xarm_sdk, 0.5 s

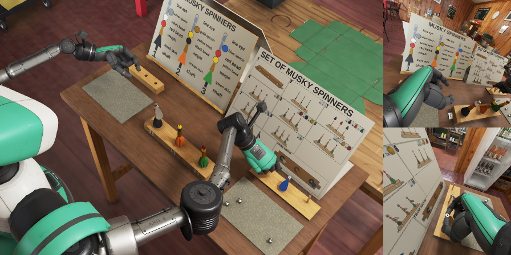R 664 -252 54, 38 -2 -93, -7 -100 -1, 0, tips 17 35 106, 19 54 108, 7 44 66, -10 41 58, -21 41 53. L 542 257 178, 12 -86 -50, -99 -13 0, 14, tips 15 -27 124, 15 -68 126, 6 -43 74, -10 -40 66, -21 -39 60. Base. Camera -10 -590 1181, 42 43 -80, 72 -69 1
right.set_servo_cartesian([664.3, -252.0, 53.9, -179.5, -22.2, -3.9])
right.set_gripper_position(0)
right.move_thumb(17.3, 35.3, 105.7)
right.move_index(18.9, 54.4, 108.1)
right.move_middle(6.7, 43.9, 65.9)
right.move_ring(-9.6, 40.8, 58.2)
right.move_little(-21.0, 40.9, 52.8)
left.set_servo_cartesian([541.8, 257.0, 177.5, -179.9, -60.0, -82.4])
left.set_gripper_position(125)
left.move_thumb(14.7, -26.5, 124.2)
left.move_index(15.0, -67.8, 125.6)
left.move_middle(6.3, -43.4, 74.4)
left.move_ring(-10.0, -39.9, 65.7)
left.move_little(-21.3, -38.9, 59.7)
base.move(0.0, 0.0, 0.0)

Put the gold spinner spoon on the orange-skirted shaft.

right.set_servo_cartesian([652.5, -243.5, 118.3, -179.8, -21.9, -1.4])
right.set_gripper_position(3)
right.move_thumb(17.2, 37.4, 105.6)
right.move_index(18.8, 52.5, 107.1)
right.move_middle(6.7, 44.1, 67.1)
right.move_ring(-10.6, 41.8, 59.2)
right.move_little(-21.0, 40.9, 53.8)
left.set_servo_cartesian([541.6, 257.0, 177.9, -179.9, -60.0, -82.4])
left.set_gripper_position(124)
left.move_thumb(14.8, -26.5, 124.3)
left.move_index(14.6, -66.8, 125.5)
left.move_middle(6.2, -43.4, 74.1)
left.move_ring(-10.0, -40.0, 65.5)
left.move_little(-21.4, -39.3, 59.3)
base.move(0.0, 0.1, 0.0)
